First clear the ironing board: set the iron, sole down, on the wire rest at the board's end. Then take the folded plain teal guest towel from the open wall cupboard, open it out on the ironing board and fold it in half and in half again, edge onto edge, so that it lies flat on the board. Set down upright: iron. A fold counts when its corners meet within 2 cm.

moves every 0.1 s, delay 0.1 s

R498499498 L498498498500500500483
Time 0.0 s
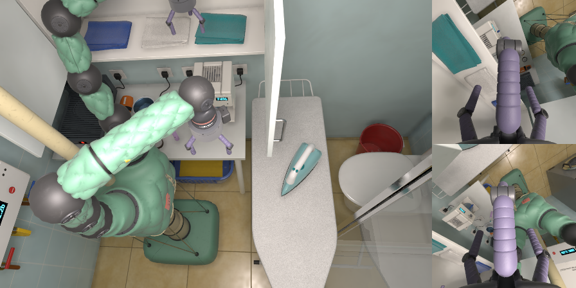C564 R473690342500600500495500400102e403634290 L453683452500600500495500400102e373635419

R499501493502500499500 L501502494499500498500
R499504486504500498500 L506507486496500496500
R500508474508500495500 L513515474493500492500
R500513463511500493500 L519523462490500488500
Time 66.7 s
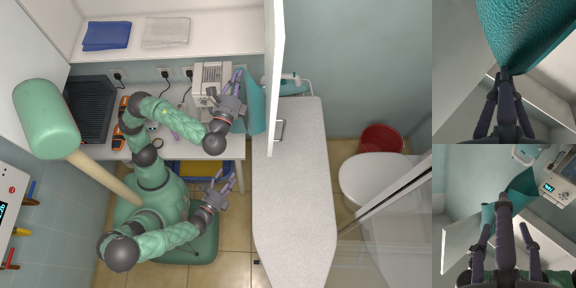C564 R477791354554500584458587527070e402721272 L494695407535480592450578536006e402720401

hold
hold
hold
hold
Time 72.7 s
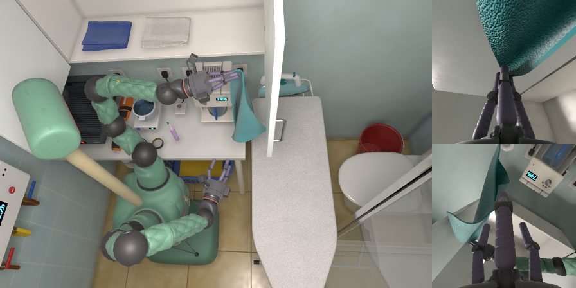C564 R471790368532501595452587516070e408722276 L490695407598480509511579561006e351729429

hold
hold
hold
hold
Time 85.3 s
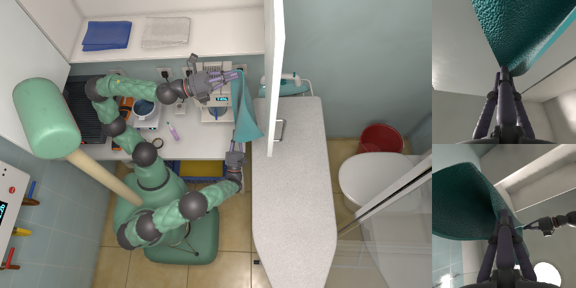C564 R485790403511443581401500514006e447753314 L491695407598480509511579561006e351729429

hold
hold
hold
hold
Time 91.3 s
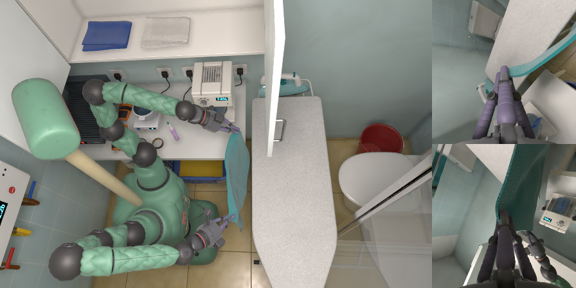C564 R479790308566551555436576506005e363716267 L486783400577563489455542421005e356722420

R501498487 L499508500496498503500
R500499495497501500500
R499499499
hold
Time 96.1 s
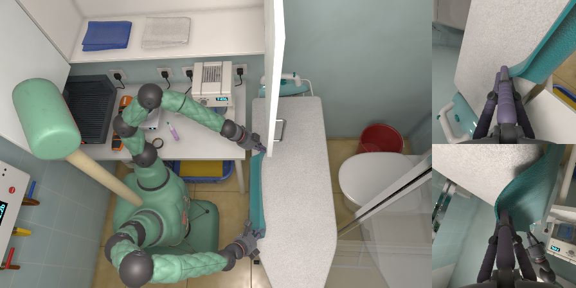C564 R511832304556565552423564503005e416730263 L520831398563577489449531420005e412733417

R551519497500501506500 L553520498502500506500
R549516497501501506500 L550518498501500505500
R546514497501501505500 L547516498501500504500
R544512498500500504500 L545513498501500504500
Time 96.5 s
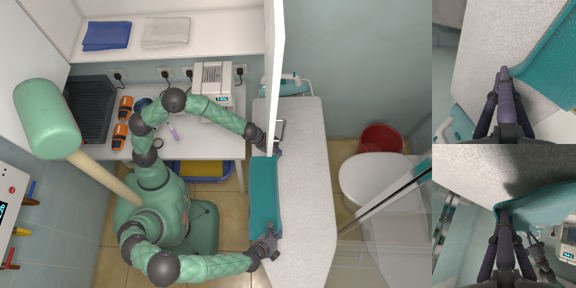C564 R527838303551568552419558504005e429737263 L537838397557582491446528420005e428738416

R544511498500500504500 L545511498501500504500
R544510498500500505500 L545511498501500504500
R543509498500501505500 L544510498501500504500
R537507498500501504500 L538508498501500504500
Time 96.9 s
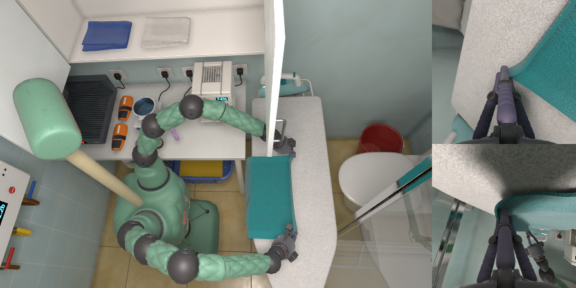C564 R544843302547571552415553504005e442748265 L554843396552585491445526421005e443748413

R528505498 L529505498
R516502498500500501500 L516502499500500501500
hold
hold
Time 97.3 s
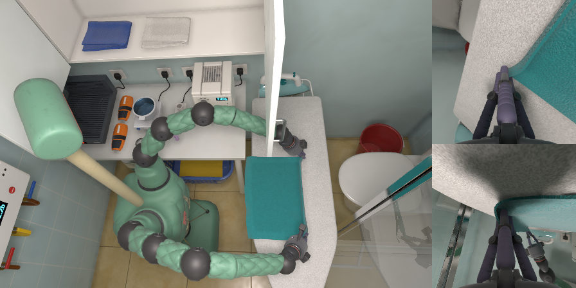C564 R554846302545573552414550504005e449757268 L564845396550586492444525421005e453756410

hold
hold
hold
L499499500
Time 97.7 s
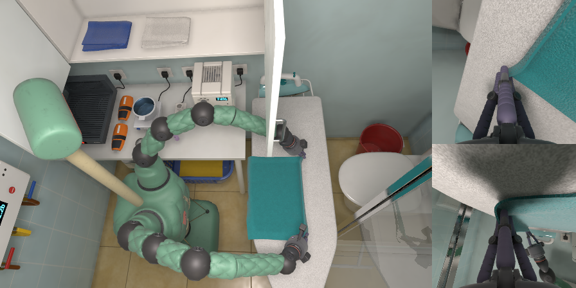C564 R554845302545573552414550504005e450757268 L564845396550586492444525421005e453757410

L499499501
L500499501
L500499501
hold
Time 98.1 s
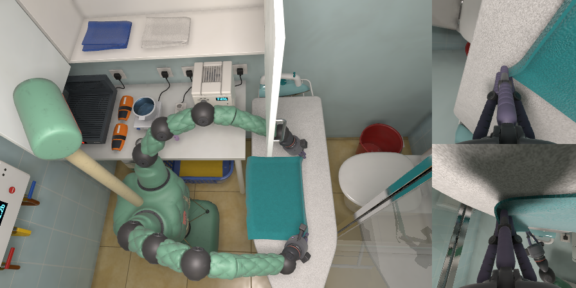C564 R554845302545573552414550504005e450757268 L564845396550586492444525421005e453757410

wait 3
R499498500501500501540 L498499500500500500540
R499498500501500501540 L499499500500500500540
R499499500500500500540 L499498500500500500540
R498498500500500500540 L499498500500500500540
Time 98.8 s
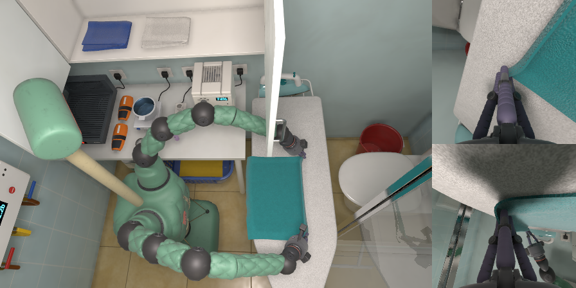C564 R554845302544573552413550504005e450758268 L564846396550586492444525421010e453757410

R498498500500500500540 L498498500500500500537
R498498500500500500537
hold
hold
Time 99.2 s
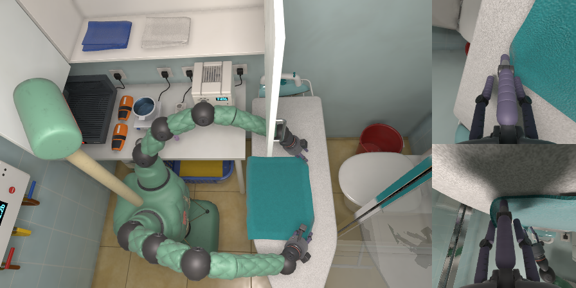C564 R554845302544573552413550504046e450757268 L564845396550586492444524421051e453757410

hold
hold
R499499500
hold
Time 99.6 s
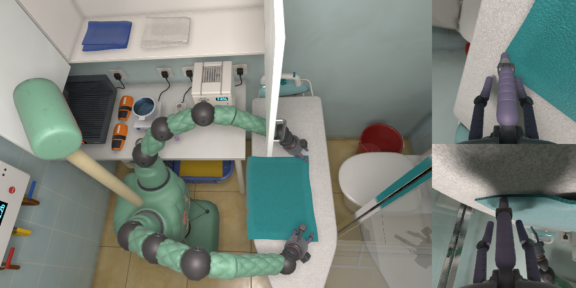C564 R554845302544573552413550504052e450757268 L564845396550586492444524421052e453757410

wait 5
R502487500 L499488500
R504476501 L500479501
R501471505498498497500 L500475501501500500500
R494476509496495493500 L498480502501500499500
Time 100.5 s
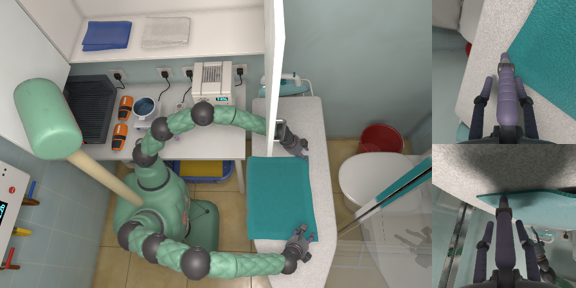C564 R555842302544573552413550504052e449756268 L564843396550586492444525421052e452756410

R488483513493492489500 L498486501502501499500
R484487514491490486500 L497489501502501498500
R482488516489489485500 L497492500502501498500
R480488518489489485500 L497492500502501498500
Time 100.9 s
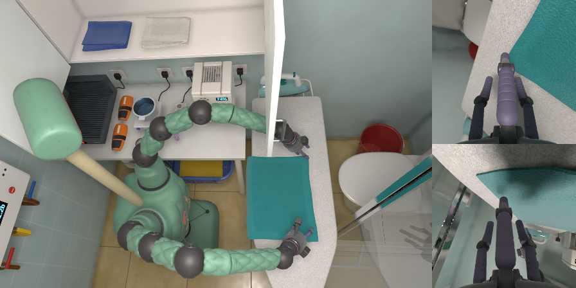C564 R552835306549571551420560493052e445749269 L564837397551586493444527422052e451753410

R477487521489488484500 L497492500503501498500
R475487523489488484500 L497493499503502499500
R473488526489488484500 L496493499502501499500
R472489528489488484500 L496493499502501498500
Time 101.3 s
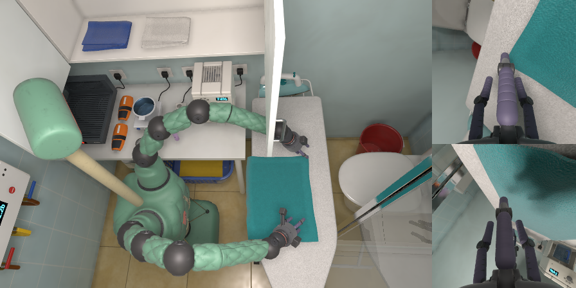C564 R544831313555568548435572473052e438741271 L563835397552585495443530424052e449751409

R470492530489488485500 L496493499502501498500
R471494530489489485500e481493511 L496493499503501498500
R474497527490492487500e482498512 L496493499
R477499524491495490500e482502513 L496495500502501499500
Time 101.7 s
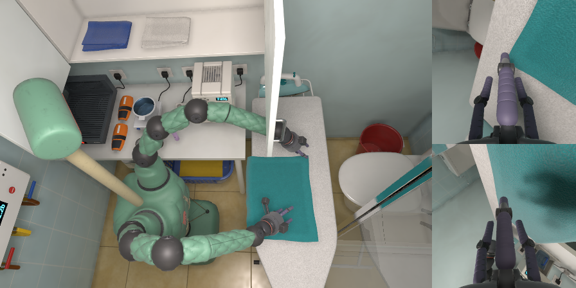C564 R534828324561563548455577455052e430736275 L562833396554584496443534425052e448750409

R480499521491497492500e479506514 L497495499
R481500521492498493500e477514516 L497496499502500499500
R480502522492499494500e473518517 L497495499
R479504523493500494500 L496496499
